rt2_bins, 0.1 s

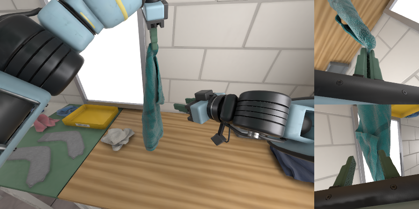R 500 -35 1203, 73 57 -39, -64 76 -10, 46. L 598 84 1383, 43 1 -90, 85 33 41, 3. Base. Head 8 32. Camera 167 12 1402, 84 12 -53, 14 -99 0

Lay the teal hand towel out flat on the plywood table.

0 127 134 132 131 131 121 148 129 128 128 126 128 132 255 128 128 128 128 128
